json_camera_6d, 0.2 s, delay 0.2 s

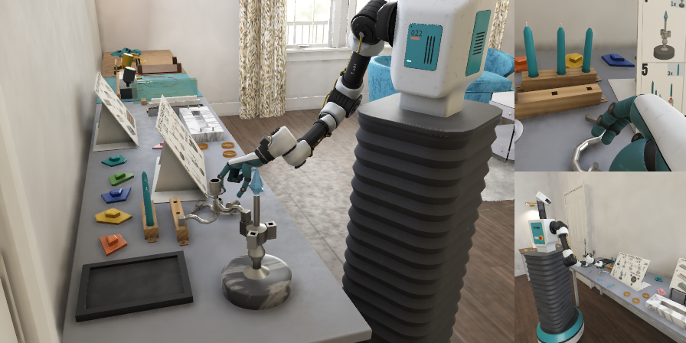R -81 60 1401, -29 96 -3, -92 -27 30, 41, tips 15 19 124, 24 75 125, 7 75 125, -10 41 66, -21 39 60. Base. Camera 697, 0 -92 -40
{"arm": {"position": [-0.081, 0.060, 1.401], "rotation": [-0.280, -0.119, -0.953, -0.915, -0.267, 0.302], "gripper": 0.041, "thumb": [0.015, 0.019, 0.124], "index": [0.024, 0.075, 0.125], "middle": [0.007, 0.075, 0.125], "ring": [-0.010, 0.041, 0.066], "little": [-0.021, 0.039, 0.060]}, "base": [0.000, 0.000, 0.000]}

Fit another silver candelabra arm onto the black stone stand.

{"arm": {"position": [-0.076, 0.058, 1.411], "rotation": [-0.451, -0.335, -0.827, -0.778, -0.307, 0.549], "gripper": 0.041, "thumb": [0.015, 0.018, 0.124], "index": [0.024, 0.075, 0.125], "middle": [0.007, 0.075, 0.125], "ring": [-0.010, 0.041, 0.066], "little": [-0.021, 0.039, 0.060]}, "base": [0.000, 0.000, 0.000]}
